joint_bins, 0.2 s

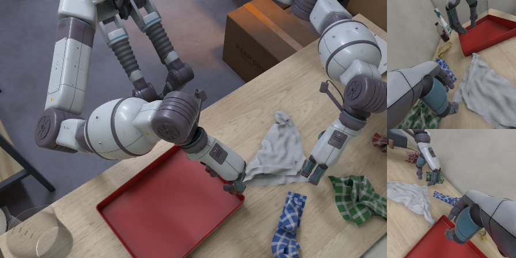R joints 101 40 -37 98 60 -91 16, 844 -224 980, 0 1 -100, 93 38 0, 27, tips 22 34 153, 30 81 154, 6 82 154. L joints 121 24 -73 62 99 -69 -33, 946 32 909, 0 0 -100, -39 92 0, 40, tips 21 -28 153, 29 -88 155, 6 -89 155. Torso joints 278. Base. Camera 1067 -472 1790, -41 29 -87, 58 81 0

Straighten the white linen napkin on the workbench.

128 128 128 128 128 128 128 58 128 128 128 128 128 128 128 128 128 127 127 127 129 125 131 132 78 128 125 127 128 130 128 128 129 128 128 128 128 128
